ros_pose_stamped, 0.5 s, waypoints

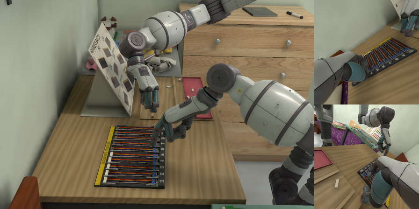R 609 -84 53, -2 9 -100, -35 93 9, 15, tips 24 33 133, 26 83 135, 9 54 93. L 512 198 77, -2 1 -100, -100 -2 2, 0, tips 44 -96 117, 40 -136 150, 7 -50 81. Base. Camera 594 1237 697, -1 -91 -42, -100 0 3
right_pose: {position: {x: 0.6086, y: -0.0844, z: 0.0530}, orientation: {x: 0.179, y: -0.983, z: -0.044, w: 0.003}}
right_gripper: {position: 0.0148}
right_thumb: {thumb_x: 0.0245, thumb_y: 0.0335, thumb_z: 0.1334}
right_index: {index_x: 0.0259, index_y: 0.0830, index_z: 0.1350}
right_middle: {middle_x: 0.0088, middle_y: 0.0544, middle_z: 0.0929}
left_pose: {position: {x: 0.5119, y: 0.1983, z: 0.0769}, orientation: {x: 0.715, y: -0.699, z: -0.010, w: 0.003}}
left_gripper: {position: 0.0000}
left_thumb: {thumb_x: 0.0439, thumb_y: -0.0959, thumb_z: 0.1169}
left_index: {index_x: 0.0397, index_y: -0.1356, index_z: 0.1499}
left_middle: {middle_x: 0.0072, middle_y: -0.0497, middle_z: 0.0805}
base: {forward: 0.0000, left: 0.0000, turn_left: 0.000}

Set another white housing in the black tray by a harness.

right_pose: {position: {x: 0.5463, y: -0.1291, z: 0.0369}, orientation: {x: 0.354, y: -0.934, z: -0.050, w: 0.022}}
right_gripper: {position: 0.0146}
right_thumb: {thumb_x: 0.0245, thumb_y: 0.0341, thumb_z: 0.1335}
right_index: {index_x: 0.0259, index_y: 0.0831, index_z: 0.1349}
right_middle: {middle_x: 0.0080, middle_y: 0.0543, middle_z: 0.0929}
left_pose: {position: {x: 0.5123, y: 0.1987, z: 0.0768}, orientation: {x: 0.715, y: -0.699, z: -0.010, w: 0.002}}
left_thumb: {thumb_x: 0.0438, thumb_y: -0.0960, thumb_z: 0.1168}
left_index: {index_x: 0.0390, index_y: -0.1351, index_z: 0.1500}
left_middle: {middle_x: 0.0073, middle_y: -0.0498, middle_z: 0.0804}
base: {forward: 0.0000, left: 0.0001, turn_left: 0.000}
